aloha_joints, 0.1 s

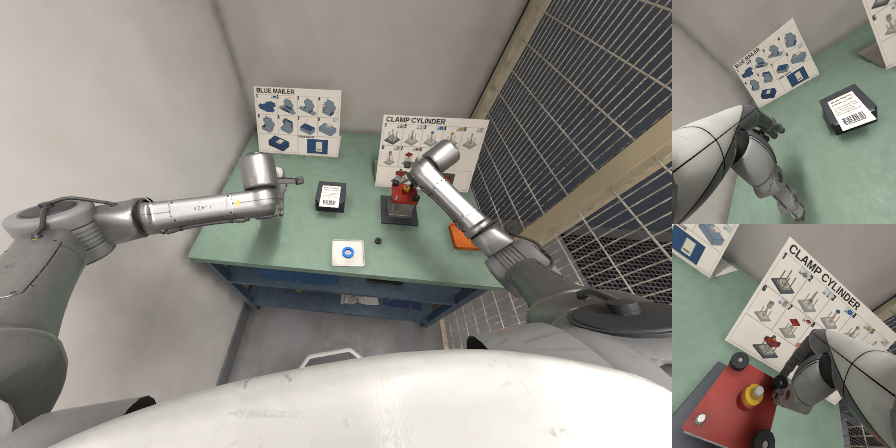R joints 26 37 -22 87 18 -72 45, 706 -415 139, -1 -1 -100, 95 -33 -1, 9, tips 16 34 134, 16 70 135, 7 47 74, -10 43 66. L joints 59 42 -77 112 29 -79 88, 643 81 209, 0 0 -100, -100 0 0, 104, tips 9 10 133, 25 -112 135, 6 -113 135, -11 -113 131. Torso joints 866. Base. Camera 128 -13 755, 57 -9 -82, -16 -99 0
[1.030, 0.726, -1.335, 1.949, 0.500, -1.380, 1.533, 1.00, 0.009, 0.010, 0.133, 0.025, -0.112, 0.135, 0.006, -0.113, 0.135, -0.011, -0.113, 0.131, 0.455, 0.654, -0.384, 1.527, 0.319, -1.251, 0.780, 0.08, 0.016, 0.034, 0.134, 0.016, 0.070, 0.135, 0.007, 0.047, 0.074, -0.010, 0.043, 0.066, 0.866, 0.000, 0.000, 0.000]

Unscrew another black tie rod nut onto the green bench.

[1.030, 0.726, -1.336, 1.946, 0.500, -1.378, 1.533, 1.00, 0.009, 0.010, 0.133, 0.025, -0.112, 0.135, 0.006, -0.113, 0.135, -0.011, -0.113, 0.131, 0.468, 0.798, -0.422, 1.514, 0.759, -1.029, 0.253, 0.00, 0.017, 0.051, 0.129, 0.019, 0.054, 0.130, 0.007, 0.047, 0.071, -0.010, 0.044, 0.063, 0.866, 0.000, 0.000, 0.000]
